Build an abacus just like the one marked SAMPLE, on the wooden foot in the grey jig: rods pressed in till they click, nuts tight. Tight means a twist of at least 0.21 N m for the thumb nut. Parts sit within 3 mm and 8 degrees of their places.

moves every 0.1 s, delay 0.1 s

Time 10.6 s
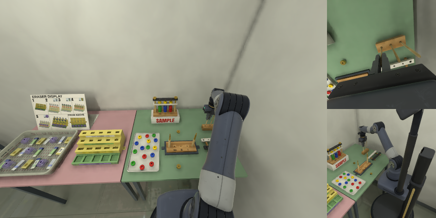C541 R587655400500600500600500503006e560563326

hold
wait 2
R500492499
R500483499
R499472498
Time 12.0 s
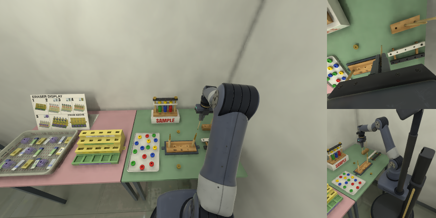C541 R564643385500600501600500503005e548546312

R455502468
R455502469
R454502469
R455502469
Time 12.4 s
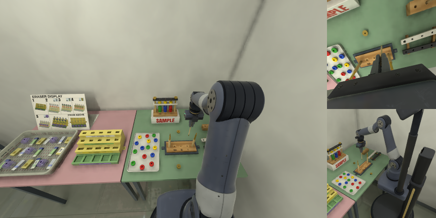C541 R544644371500600501600500503005e540539302

R456502469
R458502471
R463502475
R476506483
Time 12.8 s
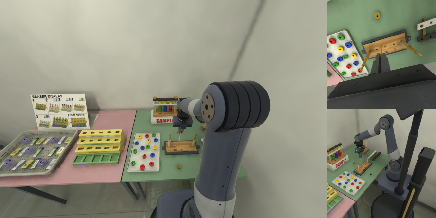C541 R525645358500600501600500502005e532535292

R488509491
R496506497
hold
hold
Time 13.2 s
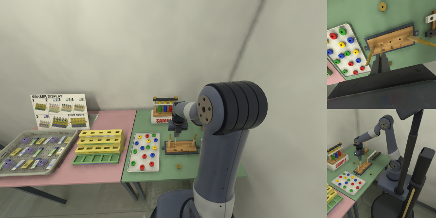C541 R520648355500600501600500503005e531534291

hold
hold
R501500500
hold
R501500500
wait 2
R500504500
R499508500
R499510499
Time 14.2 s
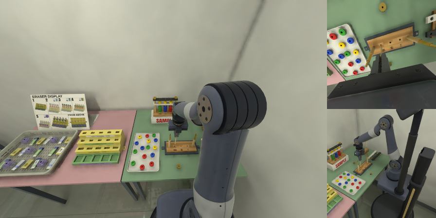C541 R520649355500600501600500502005e529535291

R500509499
R500510500
R501510500
R500506500
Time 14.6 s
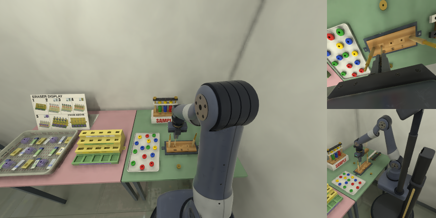C541 R519653355500600500600500502005e529536294

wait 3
R501502499
R501504499
R501506500
R501507500
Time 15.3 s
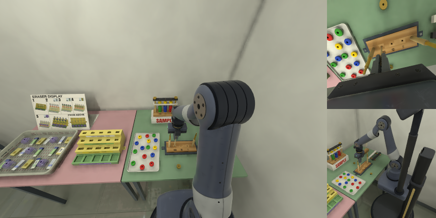C541 R519655355500600501600500502005e529536295

R501507500
hold
R501505500
R501502500
R501500500
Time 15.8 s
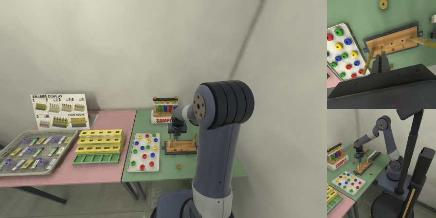C541 R519655355500600501600500502005e529537296

R501498500
hold
hold
hold
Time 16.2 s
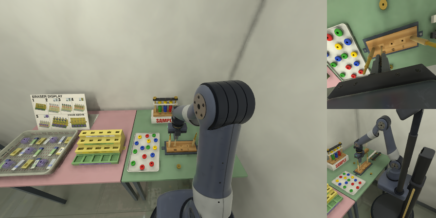C541 R520655356500600500600500503005e530536296

R500499499
R500500499500500500517
hold
hold
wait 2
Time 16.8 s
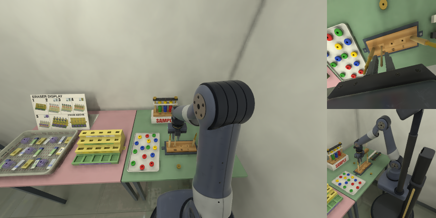C541 R520655356500600500600500503022e530536296

hold
R501494499
R501485500
R501473501
R501464503
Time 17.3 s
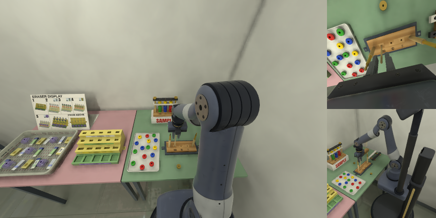C541 R520650356500600500600500503022e530535294

R504460510
R507459519
R512462527
R518465533
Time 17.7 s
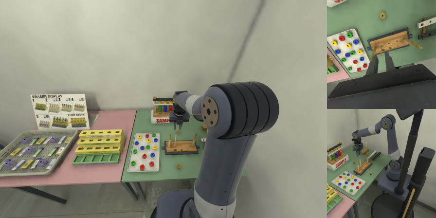C541 R521633361500600501600500502022e531533287

R527475534
R535485532
R542496527
R547504522
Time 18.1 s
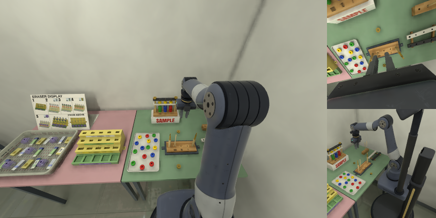C541 R534623376500600500600500503022e535536295

R548510519
R548512518
R548513517
R548513517
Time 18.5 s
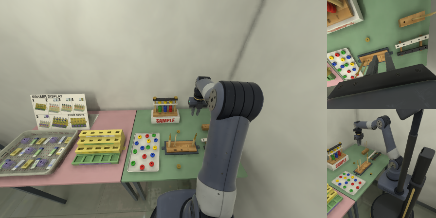C541 R555628384499600500600501503022e542540304

R547512517
R547512518
R547512517
R547512516500499500503
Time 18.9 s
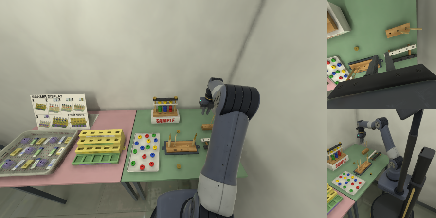C541 R576634392499600500600501503022e551548314

R545512516
R540511515
R530508511
R519504506
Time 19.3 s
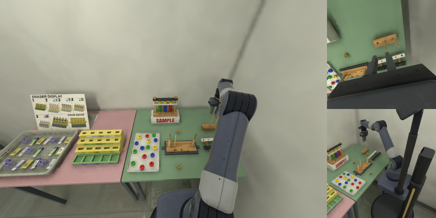C541 R594639399499600500600501504025e561559322

R508501502
hold
hold
hold
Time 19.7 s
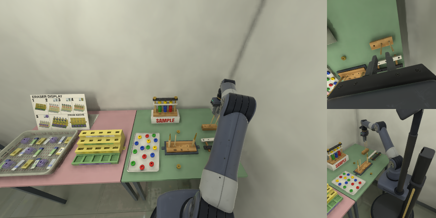C541 R598640400499600500600501504025e564563324

hold
hold
R499499498
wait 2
R499499499
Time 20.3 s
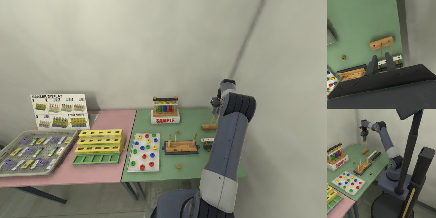C541 R597640400499600500600501504025e564562324

hold
R500500499
R500506499
R499515499
R499525499
R499531499
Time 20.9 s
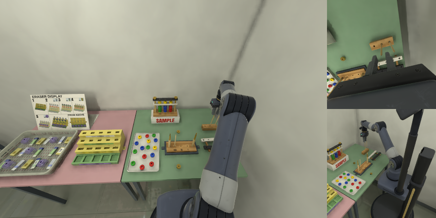C541 R597643400499600500600501504025e564563325

R500528499
R500518499
R500508499
hold
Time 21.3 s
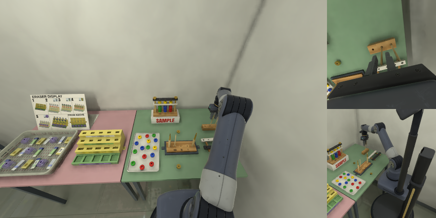C541 R597654400499600500600501504025e565567327

R500499499
R500499499500500500475
hold
hold
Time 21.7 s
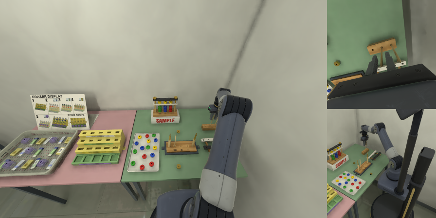C541 R597655400499600500600501504020e565567327

hold
hold
hold
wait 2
R500492499
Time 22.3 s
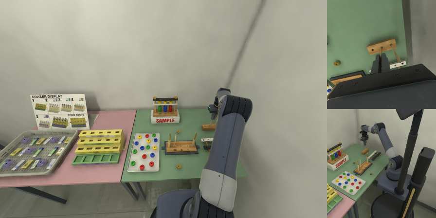C541 R597655400499600500600501504005e565567327

R499483498
R499473498
R496468496
R486476489
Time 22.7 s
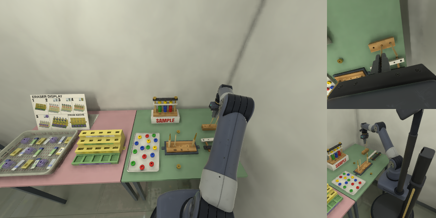C541 R597647400500600500600500504005e564564326

R474488482
R464497475
R457500471
R454501468
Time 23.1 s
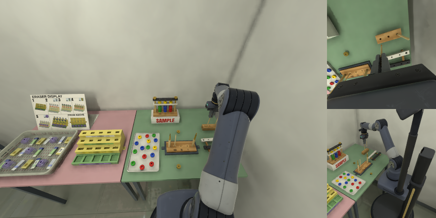C541 R584642392500600500600500504005e558555319

R454502468
R455502468
R455501468
R455501469
